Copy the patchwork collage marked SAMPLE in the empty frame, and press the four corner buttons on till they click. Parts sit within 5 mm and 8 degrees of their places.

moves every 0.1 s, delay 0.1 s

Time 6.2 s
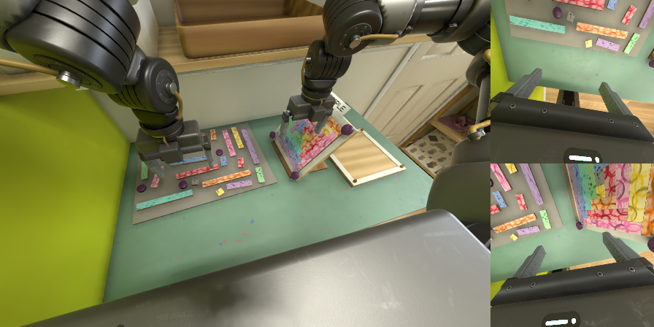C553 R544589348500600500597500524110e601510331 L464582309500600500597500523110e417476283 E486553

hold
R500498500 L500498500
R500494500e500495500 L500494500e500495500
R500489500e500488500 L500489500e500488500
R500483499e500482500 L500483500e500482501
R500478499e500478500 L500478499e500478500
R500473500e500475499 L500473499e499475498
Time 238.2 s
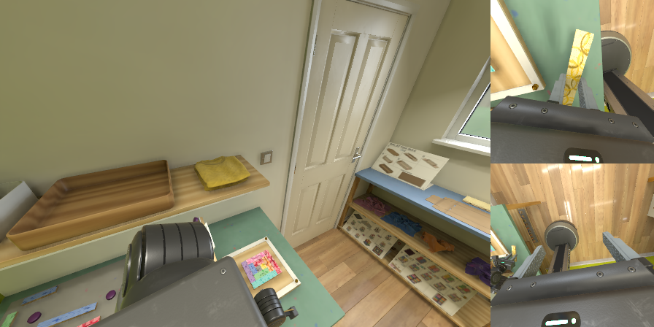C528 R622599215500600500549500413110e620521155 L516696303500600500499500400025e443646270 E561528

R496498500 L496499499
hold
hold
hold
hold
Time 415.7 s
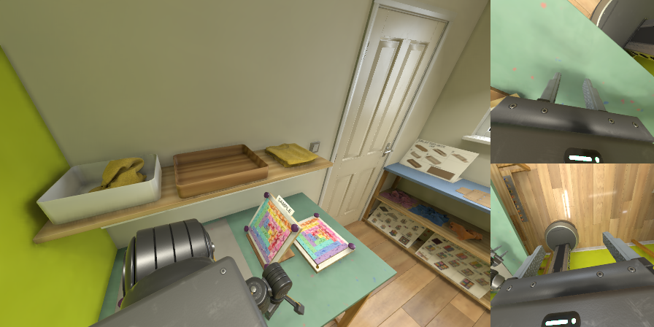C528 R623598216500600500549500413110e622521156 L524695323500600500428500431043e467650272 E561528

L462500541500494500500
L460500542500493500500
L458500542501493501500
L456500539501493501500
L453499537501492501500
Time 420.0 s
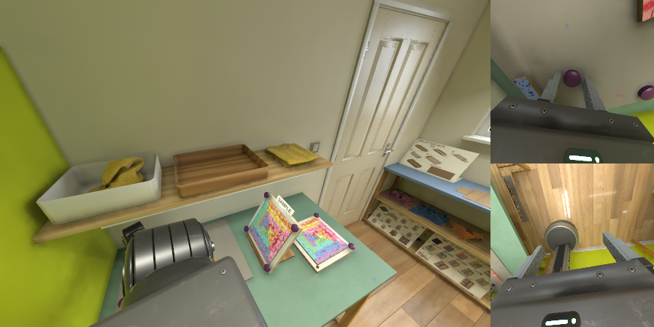C528 R623598216500600500549500413110e622521155 L378704374500600500484500401043e434635322 E561528

hold
hold
L500500500500500500482
hold
hold
hold
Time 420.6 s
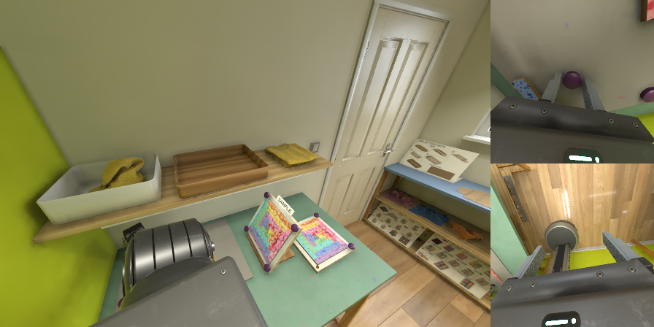C528 R623598216500600500549500413110e622521155 L378705374500600500484500401034e434635322 E561528

hold
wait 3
L500496500
L501491501
L506482503500501500500
L514475507500502500500
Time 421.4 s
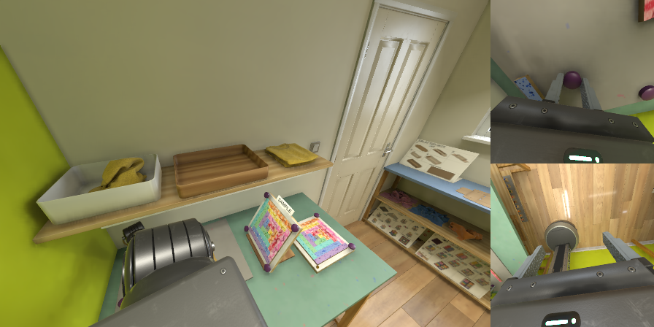C528 R623598216500600500549500413110e622521155 L378703375500600500484500401033e434635322 E561528

L529477515500504500500
L543484524500507500500
L555493530500512499500
L561498533500517499500
L564500533500519499500
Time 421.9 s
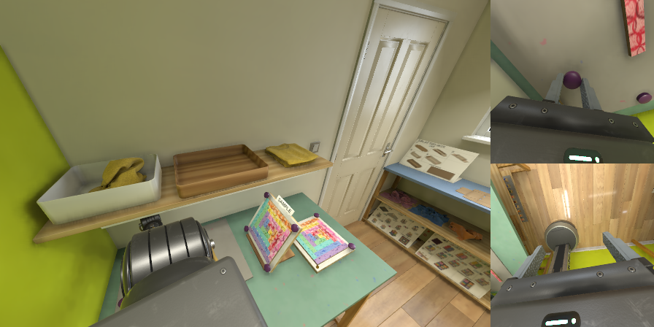C528 R623598216500600500549500413110e622521156 L397695385500600500472500404033e443639323 E561528

L565500532500519500500
L567500524500518499500
L570499515500519499500
L572500501501519499500
L571500490501519500500
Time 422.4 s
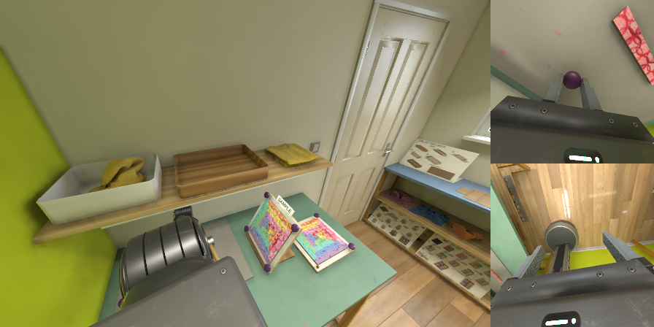C528 R623598216500600500549500413110e622521155 L430695396500600500442499418033e457642325 E561528

L569501478500519499500e531515468
L565500470500519499500
L561501462499519499500
L559500458500519500500
L556501454499519500500
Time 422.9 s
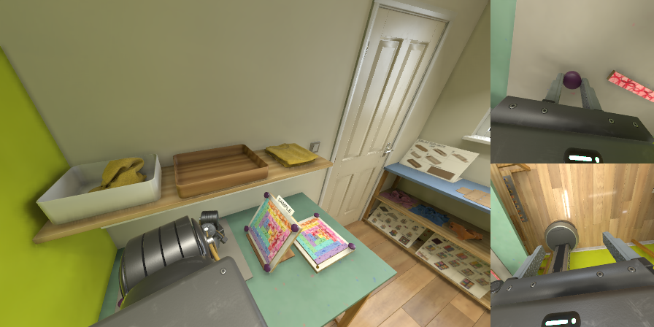C528 R623598216500600500549500413110e622521156 L463695383500600500419500441033e471649309 E561528

L553501451499518500500
L551501449499519499500
L549501447500519499500
L551501448500519499500
L553501450500519500500
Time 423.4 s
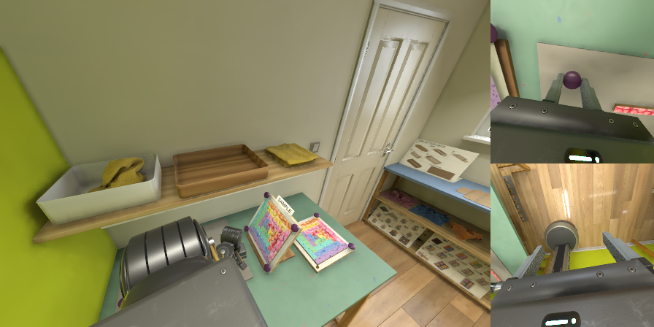C528 R623598216500600500549500413110e622521156 L489695359500600501405500470033e478651285 E561528

L555500455499519500500
L558501459499519500500
L563501466499518499500
L566501473499518499500
L570501484499519499500
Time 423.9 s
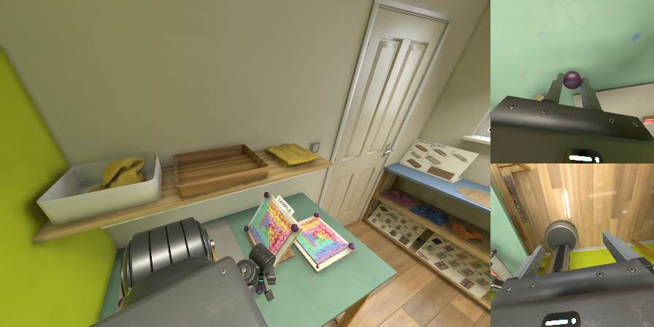C528 R623598216500600500549500413110e622521156 L518695338500600500400500502033e477650274 E561528

L571501495500519500500
L570501510500519500500
L568500522500519500500
L564500533499519499500
L561500540500519499500
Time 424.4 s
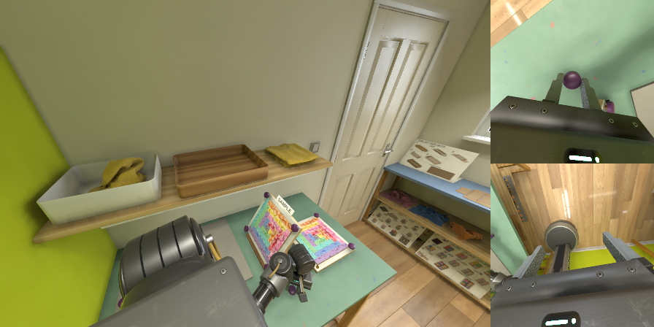C528 R623598216500600500549500413110e622521156 L553695340499600500406499534033e492649291 E561528

L558500543500518499500
L555499543500516499500
L550499539500512499500
L543500534500508499500
L533503526500504499500
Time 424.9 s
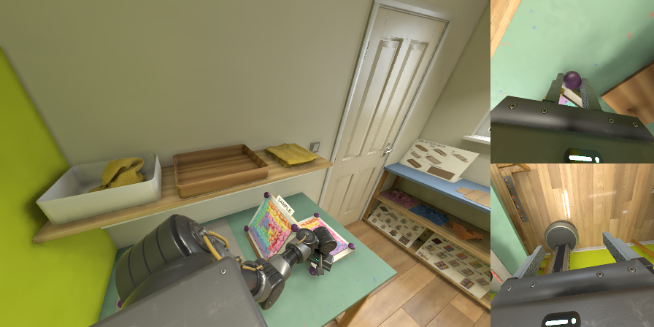C528 R623598216500600500549500413110e622521155 L580695359500600500418500558033e514636318 E561528

L524504520e524471523
L514505513e517480514
L507505508501500500500e510488508
hold
hold
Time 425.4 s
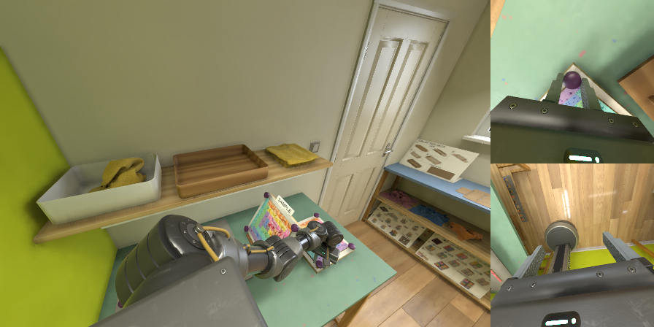C528 R623598216500600500549500413110e622521156 L590697366500600500420500560033e525623329 E561528

L500500501
hold
hold
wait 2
L498500500
L496500501
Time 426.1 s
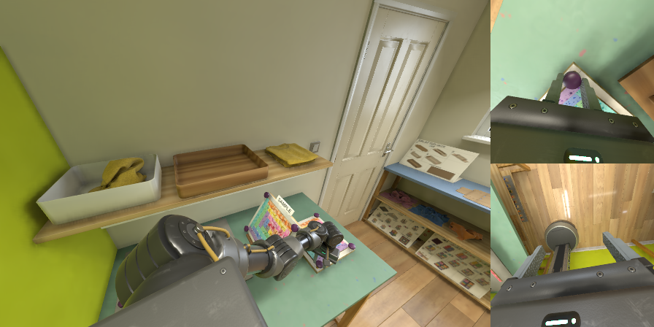C528 R623598216500600500549500413110e622521156 L590697367500600500420500560033e526622330 E561528

L496503501
L498506500
L499507500
L500506500
L500506500
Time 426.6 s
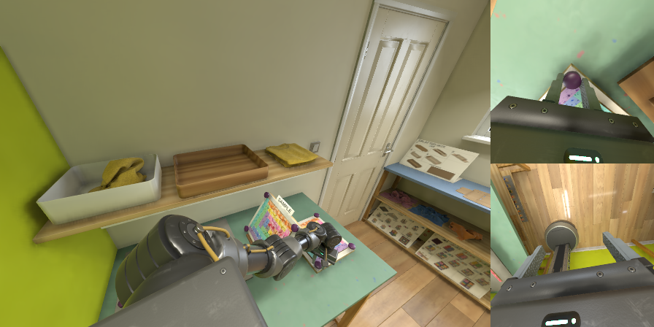C528 R623598216500600500549500413110e622521155 L589699367500600500420500560033e525623330 E561528

L500507500
L500506501
L500507500
hold
L500507501
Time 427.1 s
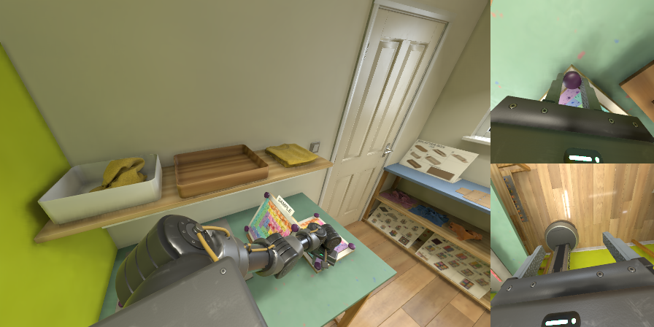C528 R623598216500600500549500413110e622521156 L589701368500600501420500560033e527621331 E561528

hold
hold
L500502501
L500499501
L500498501
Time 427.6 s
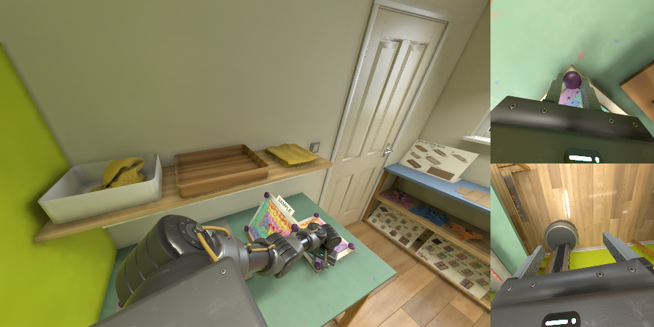C528 R623598216500600500549500413110e622521156 L589701367500600500420500560033e527621331 E561528

hold
hold
L498497492500501500500
L496496483500502500500
L494495471500505500500
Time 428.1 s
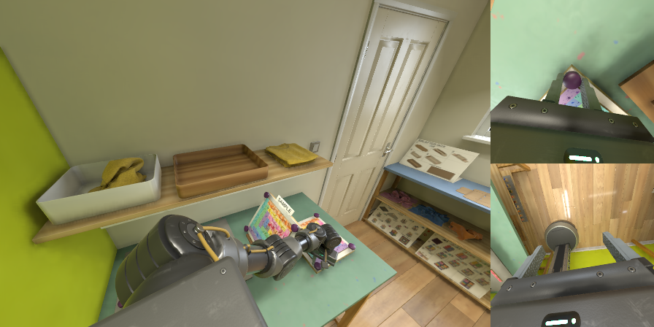C528 R623598216500600500549500413110e621521155 L588700365500600500420500560033e525622330 E561528

L492492465500506500500
L491492461500507500500
L491490462500508499500
L491491463500508500500
L492492463499507500500
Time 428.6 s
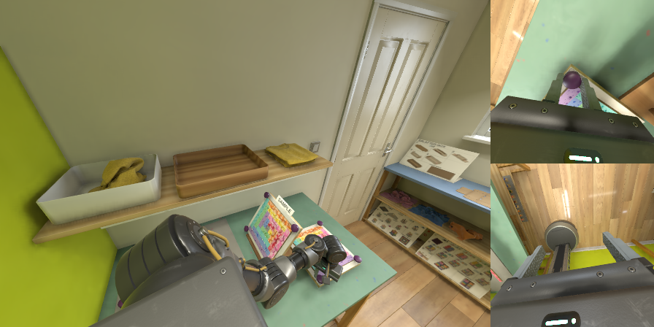C528 R623598216500600500549500413110e622521155 L584698349501600501427500568033e517634318 E561528

L491494463499507501500
L491493464499507500500
L491494464500508500500
L492494466500507500500
L494495471500506500500
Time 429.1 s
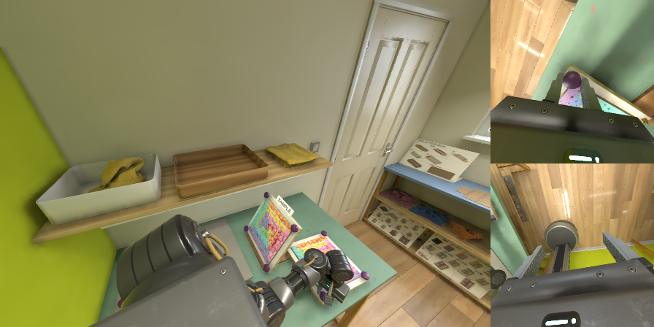C528 R623598216500600500549500413110e622521155 L580695331500600501435499576033e512641303 E561528

L496495479
L497497489
hold
L499498499
hold
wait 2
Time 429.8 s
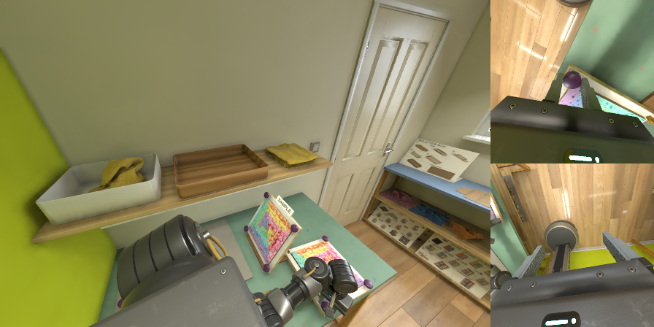C528 R623598216500600500549500413110e622521155 L578695324500600500438500578033e509643297 E561528

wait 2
L500498500e508496502
Le512494503
hold
Le508497502
hold
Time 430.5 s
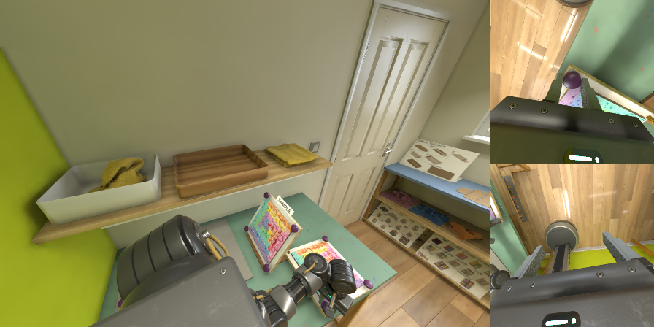C528 R623598216500600500549500413110e622521155 L578695324500600500438500578033e512642298 E561528

L500497500
hold
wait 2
L496498501
L490498502500498500500
L477498506500492500500
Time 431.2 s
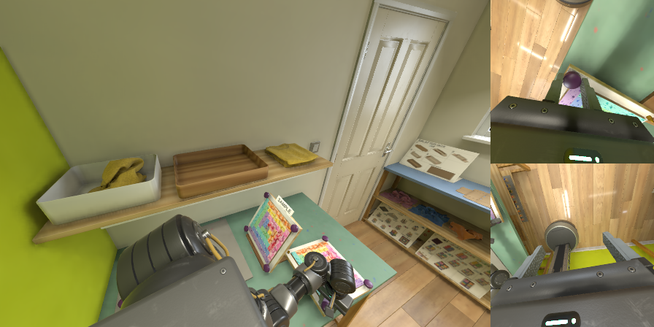C528 R623598216500600500549500413110e622521155 L578695324500600500438500578033e513641298 E561528

L464500509500484500510
L451501512499472500500
L445500514499462500500
L442499516500456500500
L443500516500455501500
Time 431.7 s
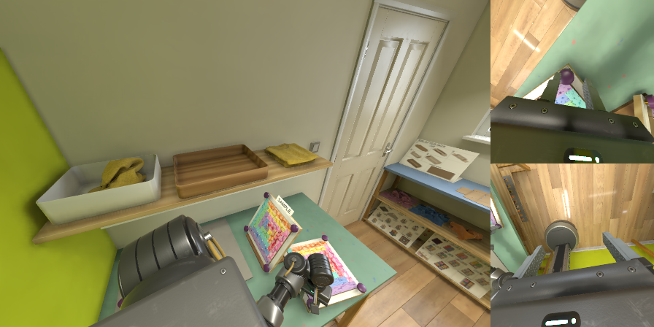C528 R623598216500600500549500413110e622521156 L560695330501600499415501553043e503646288 E561528

L444501517500456501500e469508483
L445501517500456501500e471507485
L445501519500456501500e474505488
L446500519500456500500
L446500520500457501500
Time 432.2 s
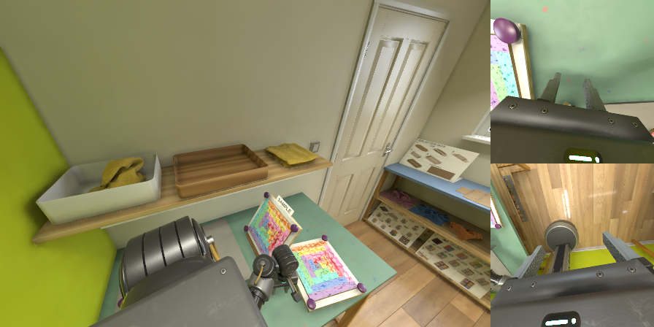C528 R623598216500600500549500413110e622521155 L536695338501600500401500487043e490649279 E561528

L446501520500457501500
L447500521500457501500
L446500522500456501500
L447500523500457501500
L446500524500456501500
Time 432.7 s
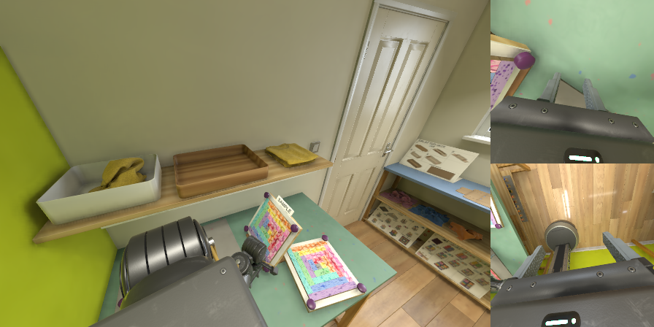C528 R623598216500600500549500413110e622521155 L509695348501600499436500423043e483650277 E561528

L448500524500456501500
L448500524500456501500
L449500524500457501500
L448501524501457500500
L447500523502457500500
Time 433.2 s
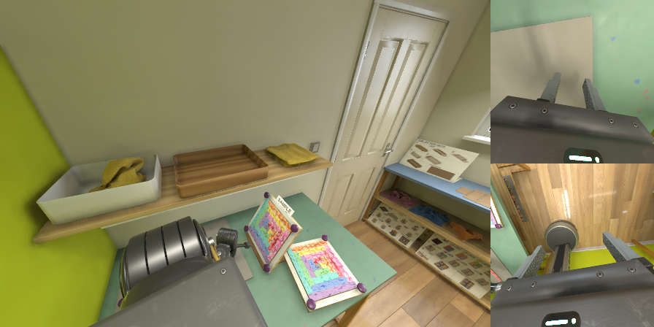C528 R623598216500600500549500413110e622521155 L481695361500600499515499401043e479651285 E561528

L446500520503457501500
L445500517505457501500
L443500513506457501500
L442500508504457501500
L441500503502458500500
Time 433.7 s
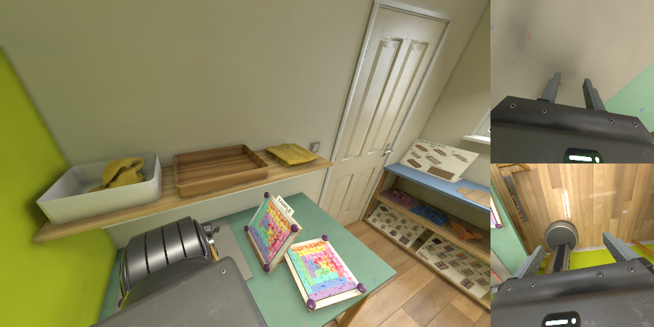C528 R623598216500600500549500413110e622521155 L453695370499600505578504438043e472651292 E561528

L437500496500467500500
L431500488499477500500
L429500478497489499500
L431500470496496498500
L434500462496500498500
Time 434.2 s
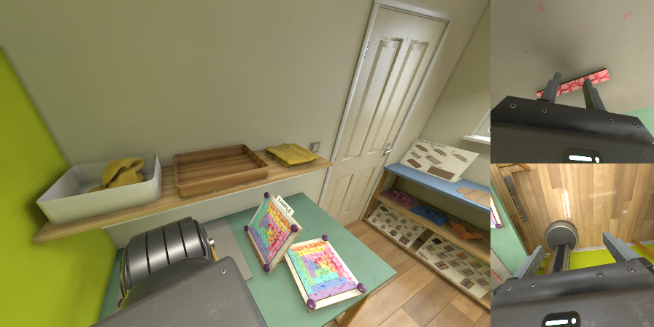C528 R623598216500600500549500413110e622521155 L421695367497600504599503484043e463650299 E561528

L437500457497501498500
L439500454498501499500
L442500455
L447500459
L454501465
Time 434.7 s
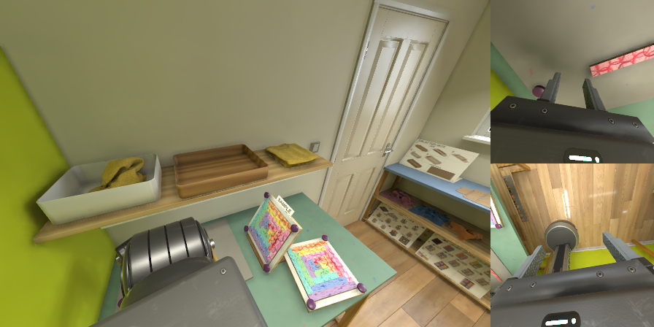C528 R623598216500600500549500413110e622521155 L390695347501600501599499485043e452648301 E561528

L463503473
L472506479
L484507487
L492507493
L498504498
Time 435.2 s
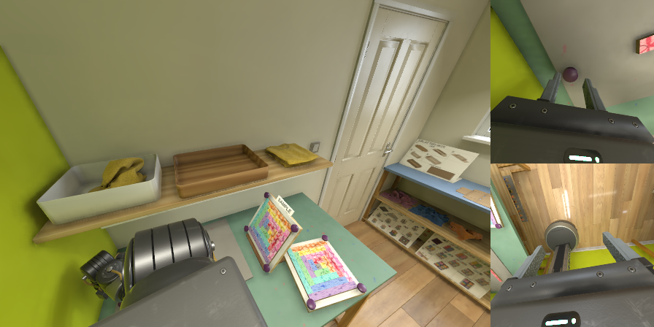C528 R623598216500600500549500413110e622521155 L373697334501600500599499484043e443645301 E561528

L499502499
hold
hold
hold
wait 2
L501504500
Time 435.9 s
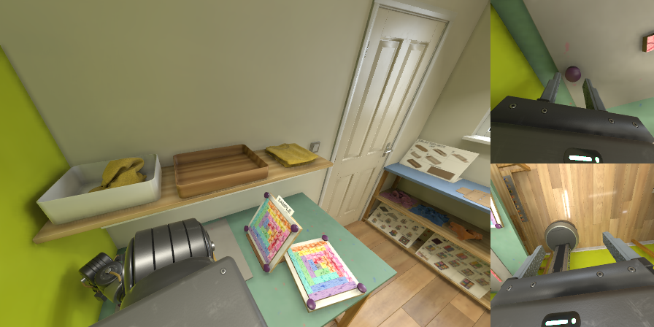C528 R623598216500600500549500413110e622521155 L372698334500600500599500484043e442645301 E561528

L501508499
L501512499
L501514499
L501513500
L500510500
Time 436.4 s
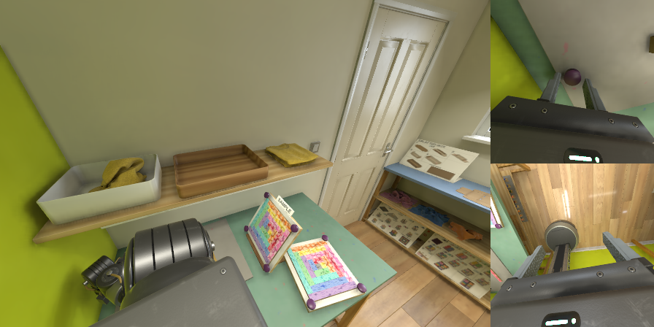C528 R623598216500600500549500413110e622521156 L372702333500600500599500484043e443645301 E561528

hold
hold
L500500500
L500500500500500500482
hold
hold
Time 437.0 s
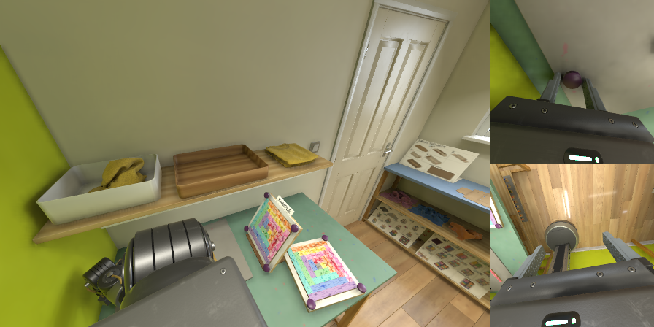C528 R623598216500600500549500413110e622521156 L372705333500600500599500484043e443645301 E561528

L500500500
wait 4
L501495500
L502488501
L509479506
L518474512500501500500
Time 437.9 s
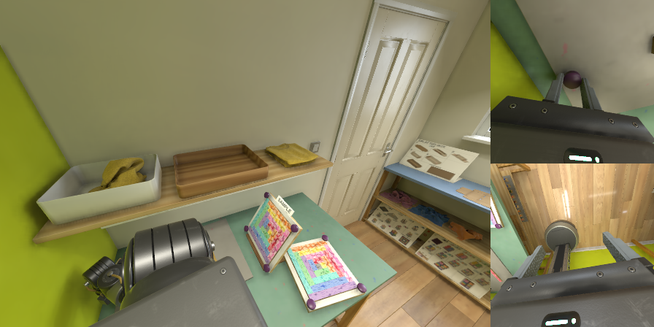C528 R623598216500600500549500413110e622521155 L373703333500600500599500484033e443645301 E561528

L532479521500503500500
L543487529500506500500
L551496533500507500500
L551499534500507500500
L553501533500508499500
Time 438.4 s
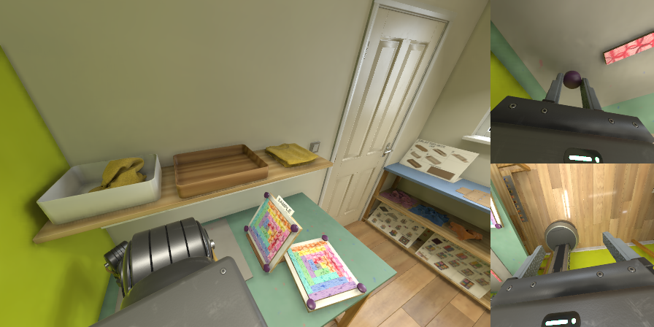C528 R623598216500600500549500413110e622521156 L389695344499600500597501478033e452648300 E561528

L553500532500508499500
L555500529500508499500
L556500525501507500500
L558501520502508501500
L559500516504508502500
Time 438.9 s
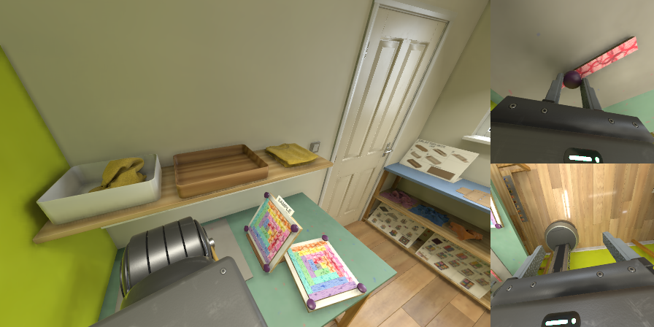C528 R623598216500600500549500413110e622521155 L416695359499600500594501465033e463650298 E561528

L560500512505508501500
L561500508506507501500
L560500502504507500500
L561500498502508499500
L561501494501508498500
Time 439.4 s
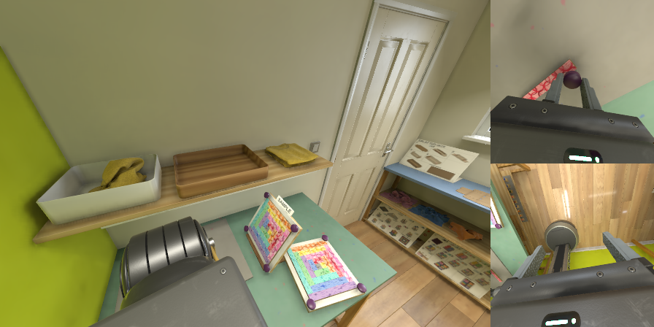C528 R623598216500600500549500413110e622521156 L446695364497600507588506454033e471651287 E561528

L562501491500508498500
L560500487500508498500
L561500485500508498500
L559500483500508498500
L559501480499508498500
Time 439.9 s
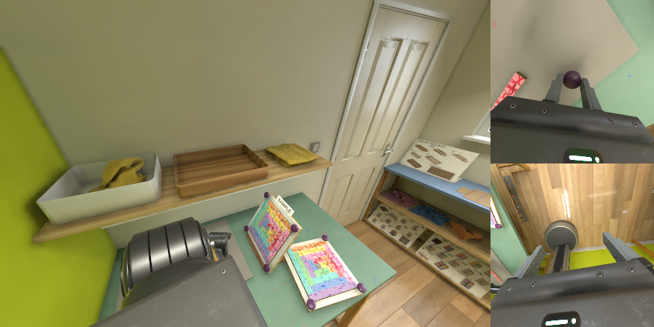C528 R623598216500600500549500413110e622521155 L473695360500600508582505443033e473651278 E561528

L558501477499508498500
L557501475499508498500
L555500472499507498500
L554500469499507498500
L552500467499508498500
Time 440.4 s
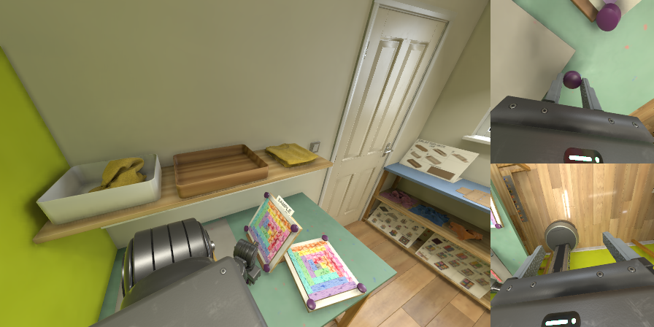C528 R623598216500600500549500413110e622521155 L505695347503600507573502432033e470650275 E561528

L551500466499508498500
L549501466498507498500
L546501468498506498500
L540501472
L531500478499502499500
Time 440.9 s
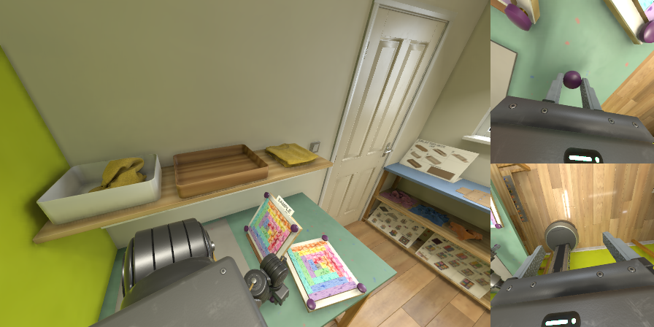C528 R623598216500600500549500413110e622521156 L530695331506600505565499424033e469651278 E561528

L520501485499501500500
L512501491498500500500
L505500496
hold
hold
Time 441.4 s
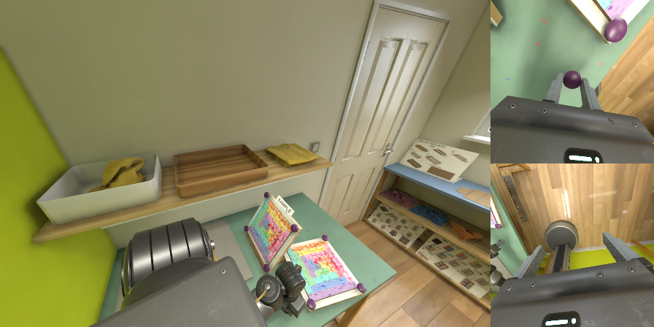C528 R623598216500600500549500413110e622521155 L540695324507600502563497423033e472651280 E561528

hold
B501500500
L500500500 B506500499
B513500499
L501501500500500501500 B521500498
B528500497
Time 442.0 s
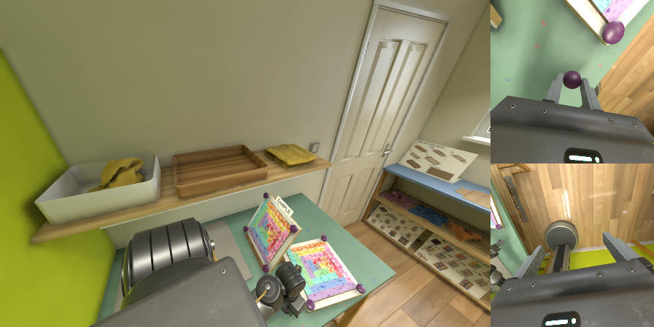C528 R623598216500600500549500413110e623521156 L541695324507600503563497423033e474651281 E561528

B534500496
B541500495
B547500495
B553500494
B557500494
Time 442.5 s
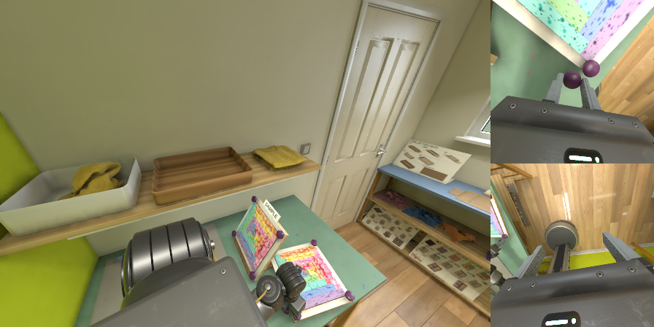C528 R623598216500600500549500413110e622521156 L540695324507600503563498423033e473651281 E561528

B563499493
B566499493
B570500494
L501500501 B572500495
B576500493
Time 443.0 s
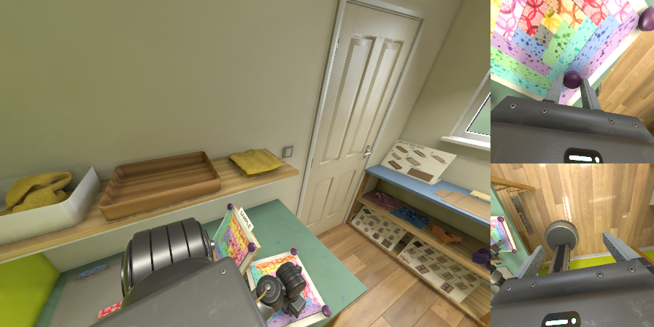C528 R623598216500600500549500413110e622521156 L540695323506600503564498423033e472651280 E561528

B576499491
B577499492
B578499492
B576500494
B575500493
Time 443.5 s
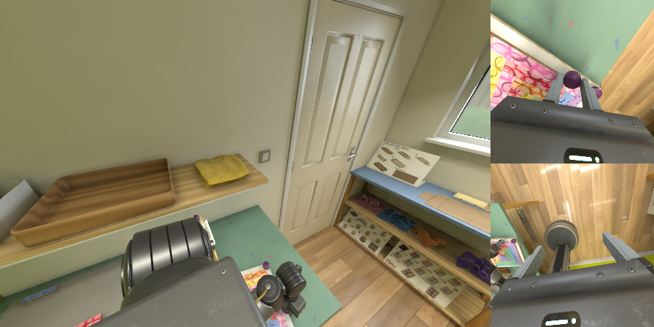C528 R623598216500600500549500413110e625521157 L540695324506600502564498423033e476651282 E561528

B573499493
B572499492
B567500494
B563500496
B559500494
